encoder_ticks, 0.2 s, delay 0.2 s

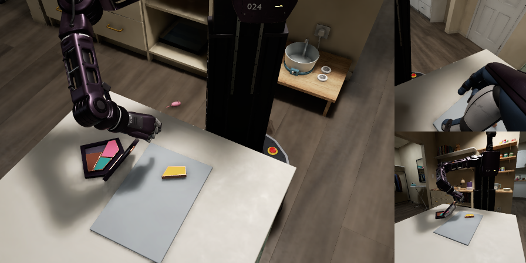R joints 54 74 -83 88 126 -75 -80, 318 -317 95, -39 4 -92, 8 100 1, 27, tips 13 12 104, 12 67 105, 5 36 62, -9 34 54, -18 33 49. Torso joints 731. Base. Camera 957 -199 855, -64 2 -77, 3 100 0
2662,2894,1106,3047,3477,1197,1139,27,13,12,104,12,67,105,5,36,62,-9,34,54,-18,33,49,731,0,0,2048

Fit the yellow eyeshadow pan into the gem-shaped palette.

2715,2734,1071,2928,3461,1241,1209,27,13,12,104,12,67,105,5,37,62,-9,34,55,-17,33,50,729,0,0,2048
